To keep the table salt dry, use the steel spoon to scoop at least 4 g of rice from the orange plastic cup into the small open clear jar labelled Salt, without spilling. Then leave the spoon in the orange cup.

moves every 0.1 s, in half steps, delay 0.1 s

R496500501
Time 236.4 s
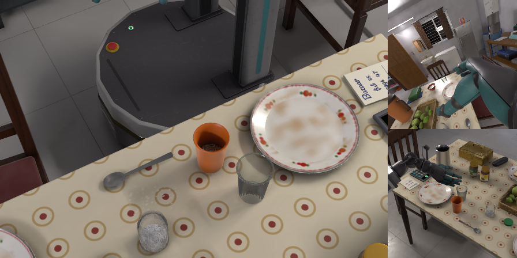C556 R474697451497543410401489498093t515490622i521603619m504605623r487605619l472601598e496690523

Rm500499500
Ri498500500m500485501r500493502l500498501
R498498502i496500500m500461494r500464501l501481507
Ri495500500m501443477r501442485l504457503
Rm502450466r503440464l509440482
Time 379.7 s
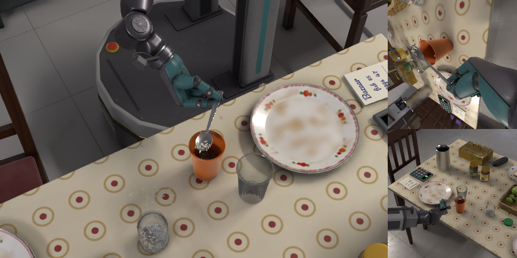C556 R511781457595493468497595470000t515543622i523556621m507552623r492529564l483531557e469751511

R423498427500478500500
R420498419500480500500
R433502417500494500500
R451504419498508500500
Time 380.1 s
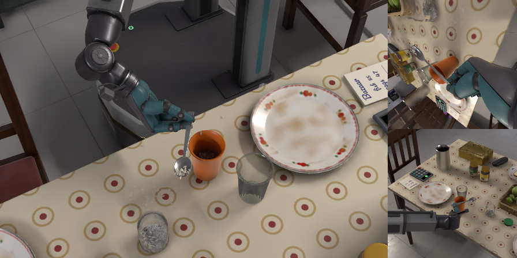C556 R496781442598494482501596471000t515543622i523556621m507552623r492529564l483531557e453752490

R466510424498518500500
R476514434500522500500
R488514449500522500500
R500510461500522500500
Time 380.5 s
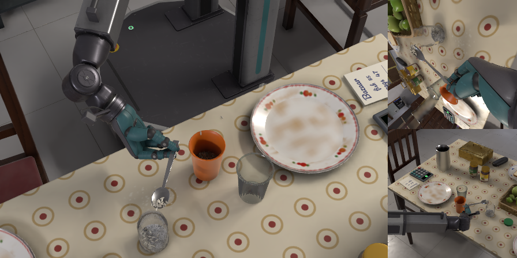C556 R489783426595494471497595470000t515543622i523556621m507552623r492529564l483531557e448754477

R509506475500524500500
R515498487502524498500
R520476492522522490500
R522452490545522478500
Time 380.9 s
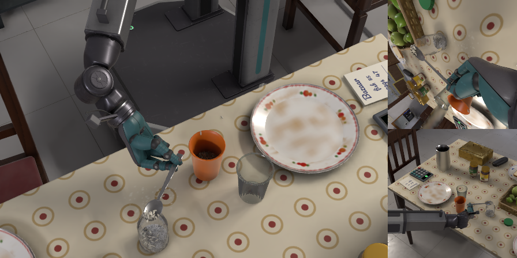C556 R492784420589494455494596474000t515543622i523556621m507552623r492529564l483531557e453755477

R518436479561524469500
R513428468569526461500
R501428453570528455500
R489432445569526451500
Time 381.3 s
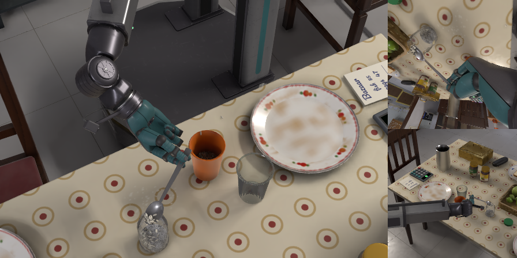C556 R495770414578499438517597519000t515543622i523556621m507552623r492529564l483531557e456741470

R474442438565524448500
R464452436559522449500
R461462441551520451500
R462472454541520457500
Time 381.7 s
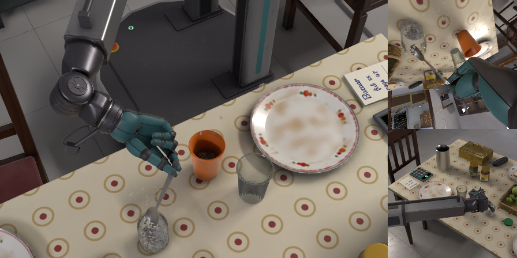C556 R490759400567505426554566553000t515543622i523556621m507552623r492529564l483531557e448733452

R475484471524516472500
R488486487509510487500
R505476507493502505500
R518464524484496517500
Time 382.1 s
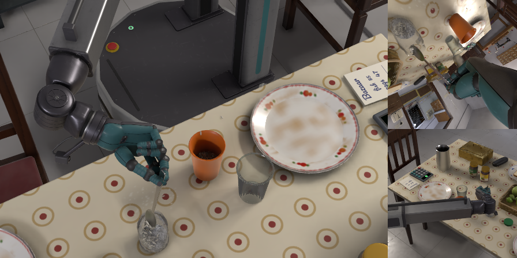C556 R486755394560507420568548555000t515543622i523556621m507552623r492529564l483531557e442733445

R530456543482494521500
R540452557482492517500
R553460580488492510500
R564472600495492505500
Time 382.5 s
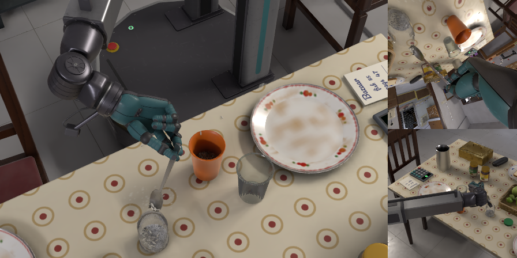C556 R493746404563505423558563551000t515543622i523556621m507552623r492529564l483531557e449724454

R569484616500490502500
R570494620502486498500
R563508614505484495500
R553522600505484493500
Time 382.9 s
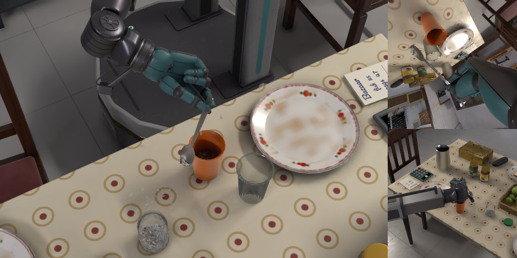C556 R510744432570505428553563557000t515543622i523556621m507552623r492529564l483531557e464721480

R535540570507484493500
R517556540507484493500
R499566514507484495500
R489570502507486497500
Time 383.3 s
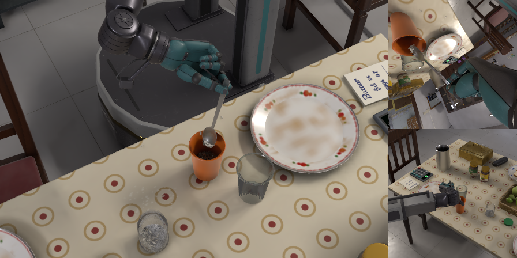C556 R515753443576505436550558564000t515543622i523556621m507552623r492529564l483531557e466728485

R485562493505486497500
R485552491502486498500
R489544494497492504500
R494542499491496506500
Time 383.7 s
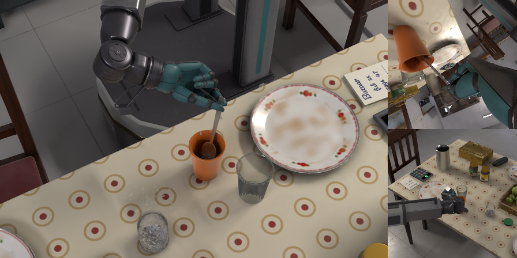C556 R513766442582505444545556570000t515543622i523556621m507552623r492529564l483531557e463740478

R495536497488500508500
R493532493491500506500
R495520495495500503500
hold
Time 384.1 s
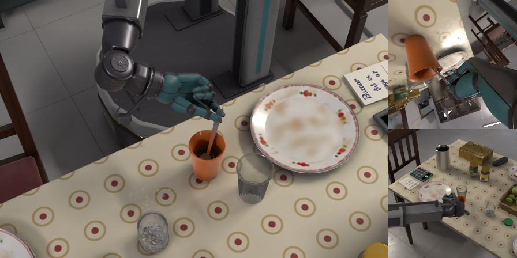C556 R512774441583505444541563566000t515543622i523556621m507552623r492529564l483531557e463745478

hold
hold
hold
hold
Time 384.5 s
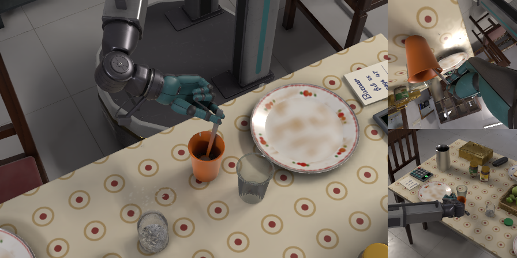C556 R512774441583505444541563566000t515543622i523556621m507552623r492529564l483531557e463746478

hold
hold
hold
hold
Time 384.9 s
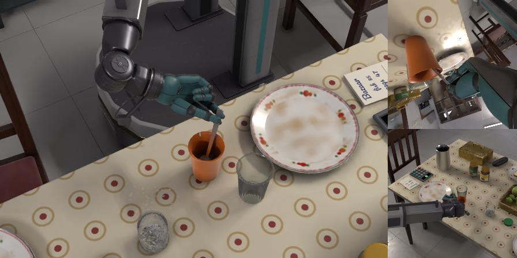C556 R512774441582505444541563566000t515543622i523556621m507552623r492529564l483531557e463746478

hold
hold
hold
hold
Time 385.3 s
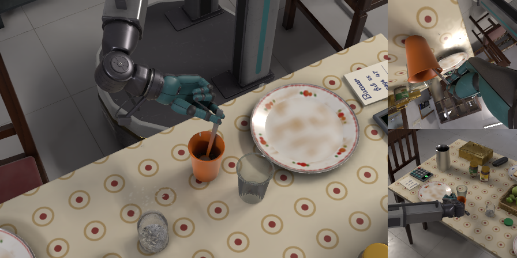C556 R512774441582505444541563566000t515543622i523556621m507552623r492529564l483531557e463746478

hold
hold
hold
hold
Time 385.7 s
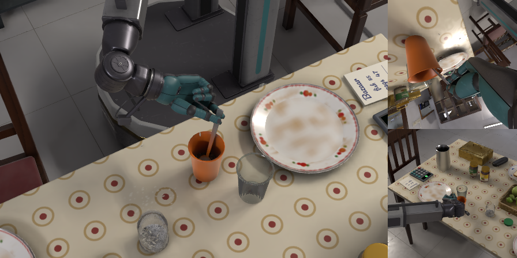C556 R512774441582505444541563566000t515543622i523556621m507552623r492529564l483531557e463746478

hold
hold
hold
hold
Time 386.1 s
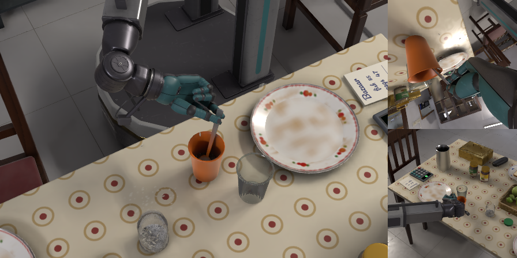C556 R512774441582505444541563566000t515543622i523556621m507552623r492529564l483531557e463746478

hold
hold
hold
hold
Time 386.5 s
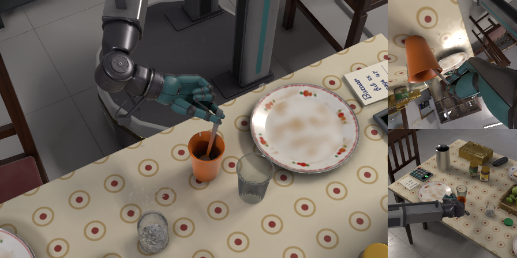C556 R512774441582505444541563566000t515543622i523556621m507552623r492529564l483531557e463746478

hold
hold
hold
hold
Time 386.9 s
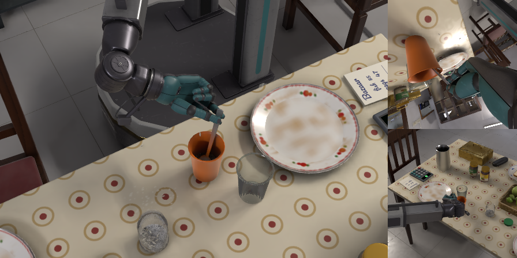C556 R512774441582505444541563566000t515543622i523556621m507552623r492529564l483531557e463746478

hold
hold
hold
hold
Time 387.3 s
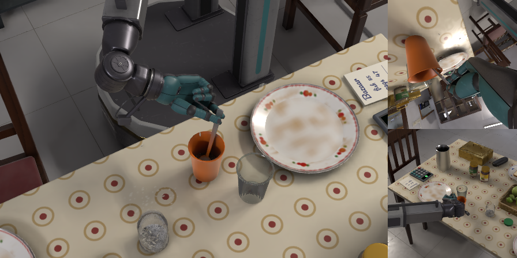C556 R512774441582505444541563566000t515543622i523556621m507552623r492529564l483531557e463746478

hold
hold
hold
hold
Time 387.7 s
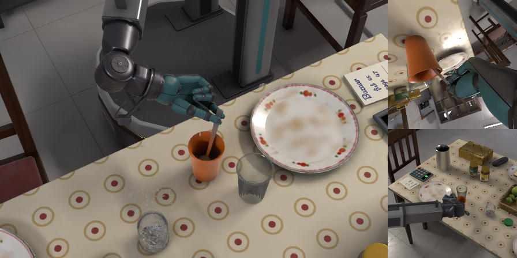C556 R512774441582505444541563566000t515543622i523556621m507552623r492529564l483531557e463746478

hold
hold
hold
hold
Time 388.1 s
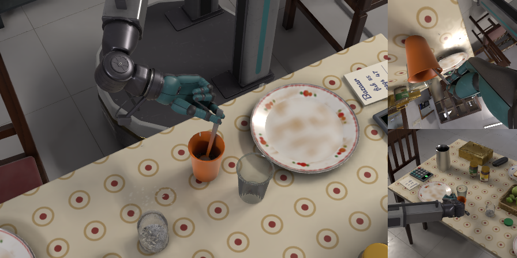C556 R512774441582505444541563566000t515543622i523556621m507552623r492529564l483531557e463746478

R506488520475502511500
R517480540448504524500
R525492558425500538500
R530516565411496549500
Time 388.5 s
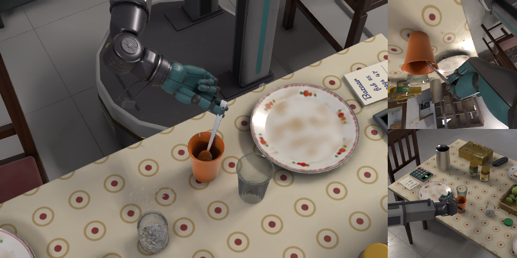C556 R515772446581500442533582547000t516543622i523556621m507551622r492529564l483531557e466743487

R524538562402494554500
R514546552402492550500
R499536535429490537500
R490522520459490522500
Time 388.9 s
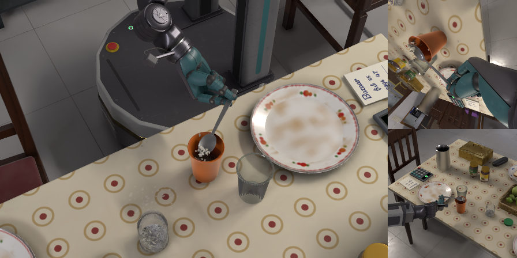C556 R520779458586491450499598481000t515543622i523556621m507552623r492529564l483531557e477748514

R492510509482494509500
hold
hold
R498498500
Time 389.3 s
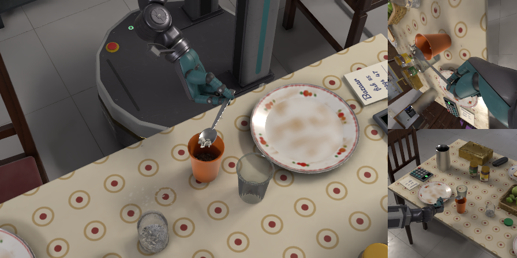C556 R519781460588491454494595469000t515543622i523556621m507552623r492529564l483531557e477752519

hold
hold
hold
R488498500502492502500
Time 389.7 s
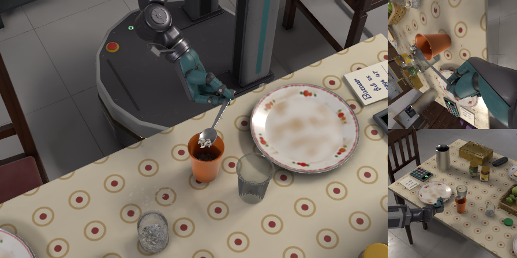C556 R519781460588491454494595470000t515543622i523556621m507552623r492529564l483531557e477752519

R476496497505486505500t504542468i497487495
R464496487503482505500
R454498475500480502500
R441500458500478500500
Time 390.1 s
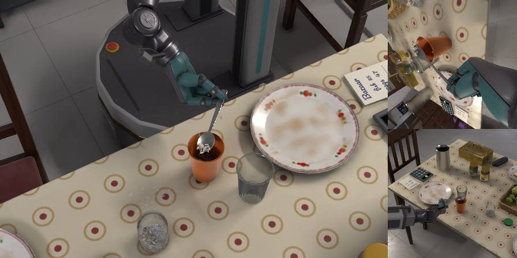C556 R514781458593494464494595471000t515543622i522556622m506551622r492529564l483531557e472750514

R434498444500478500500
R426498430500478500500
R422498421500482500500
R429502418
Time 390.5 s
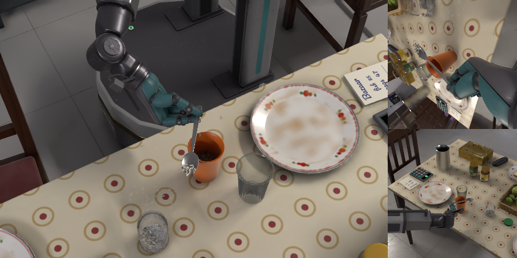C556 R500781446598495479499596471000t515543622i522557622m506551622r492529564l483531557e458751496

R445506420498502500500t503542469
R462510427498512500500
R476512436500520500500
R489514451500524500500
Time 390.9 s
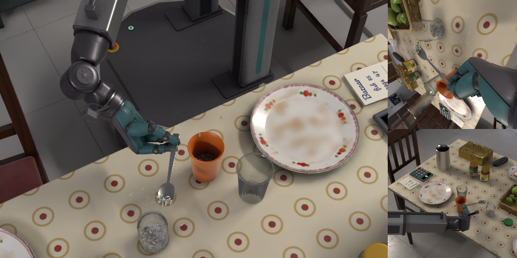C556 R489783429597494477498595470000t515543622i522557622m506551622r492529564l483531557e447753478

R499512463500524500500
R511506478500522500500
R517498487503522496500
R520476492522522490500
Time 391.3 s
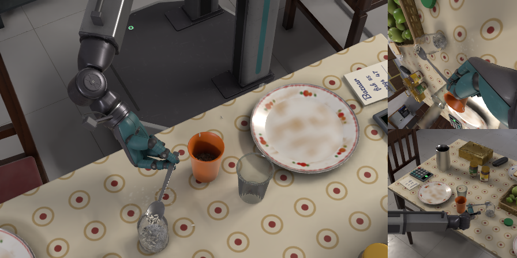C556 R490785421592494461494596471000t515543622i522557622m506551622r492529564l483531557e450755476

R520452490545522480500
R518434479563524470500
R513428468571526463500
R503428454572528457500
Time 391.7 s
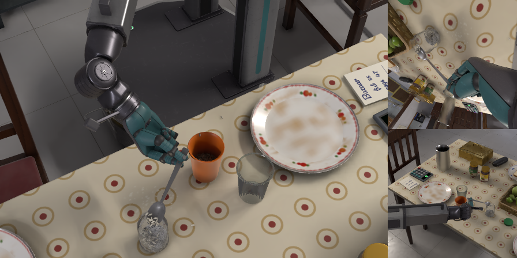C556 R494774417583498444508599507000t515543622i522557622m506551622r492529564l483531557e455745473

R493432444569528452500
R478442436565528450500
R468452435562526447500
R463462442551524451500
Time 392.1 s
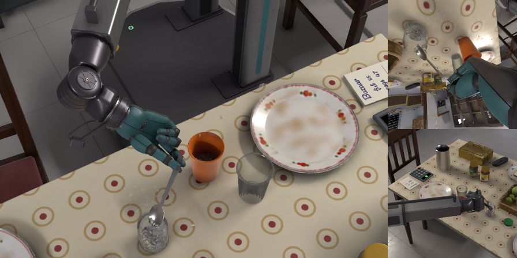C556 R492761404570504429544576548000t515543622i522557622m506551622r492529564l483531557e451734456

R463472452541522457500
R473484470524516472500t502541469i499487495
R486488487509510487500
R505476507495502505500
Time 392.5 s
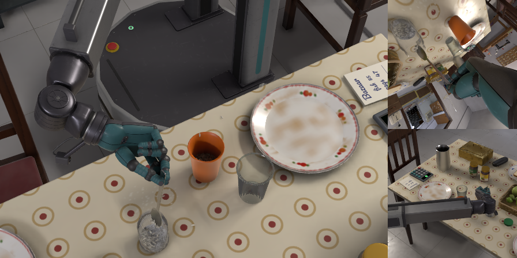C556 R486756394561507421568547556000t515543622i522557622m506552623r492529564l483531557e442734445

R520462524484496517500
R531454541480494520500
R540452557482492517500
R551462580490492510500
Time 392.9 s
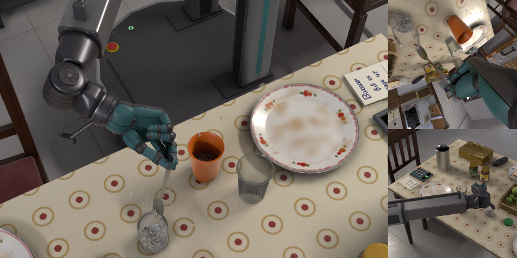C556 R491748400562506422561560552000t515543621i522558622m506552623r492529564l483531557e447726450

R562472598495492505500
R570484612498492502500
R571494616502492498500
R564508611505490495500
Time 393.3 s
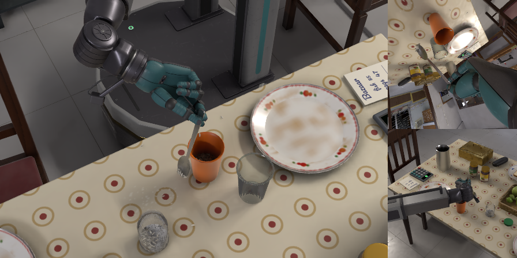C556 R505743422566505425555564553000t515543621i522558622m506552623r492529564l483531557e459720469

R554522596505486493500
R533540568507484493500
R515556540507484493500
R499566516507484495500
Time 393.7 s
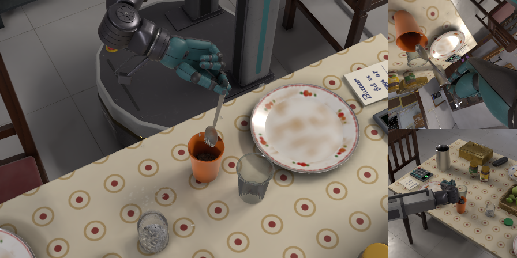C556 R515750441573506431553559561000t515544621i522558622m506552623r492529564l483531557e467724485

R489570502505484497500t501541470m496473480
R485564493505486497500
R485554491504486499500
R489546494497492504500
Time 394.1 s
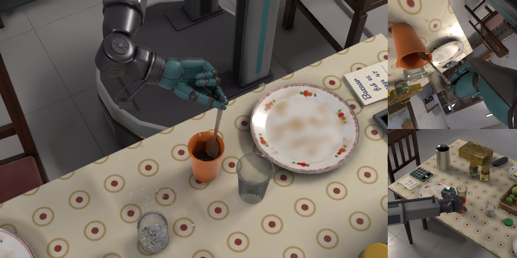C556 R514764441580506440548556568000t515543622i522557622m506552623r492529564l483531557e464737480

R494542499491496506500
R495536497488500508500
R491532492493500507500
R493520495497500504500
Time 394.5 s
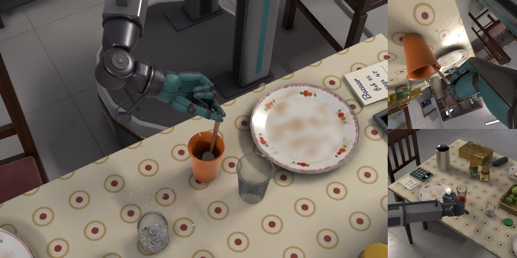C556 R513773440581505442543562566000t515543622i522557622m506552623r492529564l483531557e463744478

hold
R498500500
hold
hold
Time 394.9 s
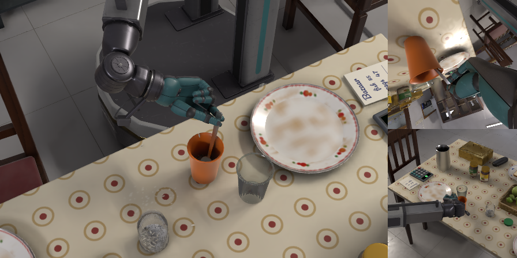C556 R512775439581506442542563565000t515543622i522557622m506552623r492529564l483531557e463746477

hold
hold
hold
hold
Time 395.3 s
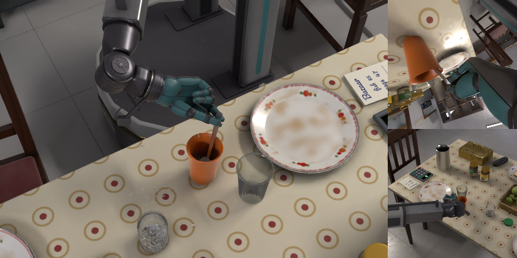C556 R512775439581506442542563565000t514543622i522557622m506552623r492529564l483531557e463746477

hold
hold
hold
hold
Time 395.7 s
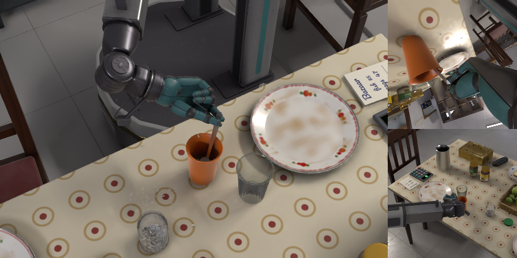C556 R512774439581506442542563565000t514543622i522557621m506552623r492529564l483531557e463746477

hold
hold
hold
hold
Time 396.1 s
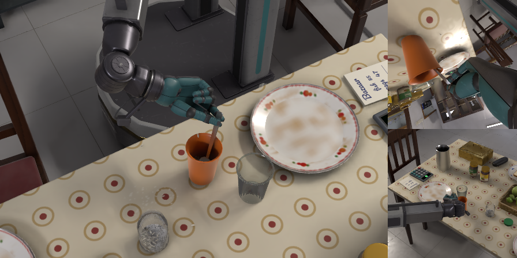C556 R512774439581506442542563565000t514543622i522557621m506552623r492529564l483531557e463746477

hold
hold
hold
Rt502540471i499488496m496472479
